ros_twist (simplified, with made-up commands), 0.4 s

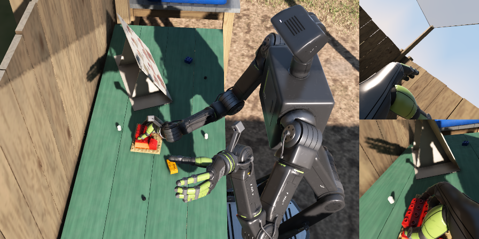R 566 -175 47, 69 -8 -72, -13 -99 -2, 39, tips 19 9 125, 15 81 125, 6 45 63, -10 43 56, -22 42 50. L 434 446 622, 98 9 16, 14 -92 -35, 96, tips 15 12 123, 21 -106 124, 4 -106 125, -13 -107 122, -28 -104 102. Base. Camera 457 1074 1512, -3 -67 -74, -100 3 2

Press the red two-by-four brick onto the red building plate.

right_twist: {linear: {x: -0.001, y: 0.001, z: -0.010}, angular: {x: 0.00, y: 0.00, z: 0.01}}
right_gripper: {position: 0.024}
right_thumb: {thumb_x: 0.001, thumb_y: -0.003, thumb_z: 0.000}
right_index: {index_x: 0.000, index_y: 0.003, index_z: 0.002}
right_middle: {middle_x: 0.000, middle_y: 0.000, middle_z: 0.000}
right_ring: {ring_x: 0.000, ring_y: 0.000, ring_z: 0.000}
right_little: {little_x: 0.000, little_y: 0.000, little_z: 0.000}
left_twist: {linear: {x: -0.002, y: 0.000, z: 0.001}, angular: {x: 0.00, y: 0.00, z: 0.00}}
left_gripper: {position: 0.096}
left_thumb: {thumb_x: 0.000, thumb_y: 0.000, thumb_z: 0.000}
left_index: {index_x: 0.000, index_y: 0.000, index_z: 0.000}
left_middle: {middle_x: 0.000, middle_y: 0.000, middle_z: 0.000}
left_ring: {ring_x: 0.000, ring_y: 0.000, ring_z: 0.000}
left_little: {little_x: 0.000, little_y: 0.000, little_z: 0.000}
cmd_vel: {linear: {x: 0.000, y: 0.000}, angular: {z: 0.000}}
